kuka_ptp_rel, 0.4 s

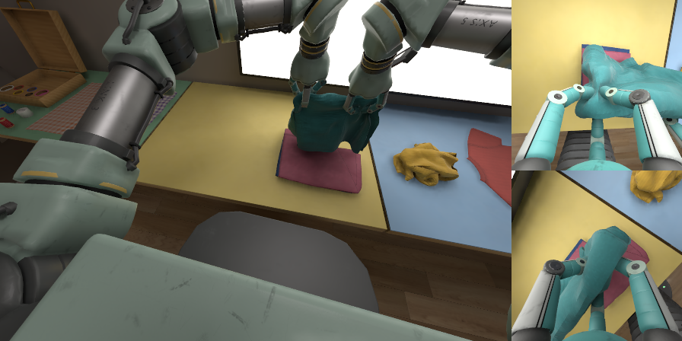R joints 111 26 -102 91 -131 109 23, 603 -168 235, 34 -22 -91, -94 -13 -32, 7, tips 0 -13 144, 10 6 143, -7 6 143. L joints 105 10 -92 77 -122 101 -20, 603 -9 241, 30 -6 -95, 52 -83 22, 8, tips 0 12 143, 9 -6 143, -12 -5 143. Torso joints 320. Base. Camera 98 17 544, 56 14 -81, 24 -97 0

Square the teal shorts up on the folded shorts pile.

R: PTP_REL {A1 0.66, A2 -4.47, A3 -0.88, A4 -12.72, A5 2.69, A6 -0.16, A7 -8.67}
R: GRIP(14.8)
L: PTP_REL {A1 1.20, A2 -4.11, A3 -0.88, A4 -13.50, A5 3.20, A6 0.99, A7 -9.97}
L: GRIP(11.8)
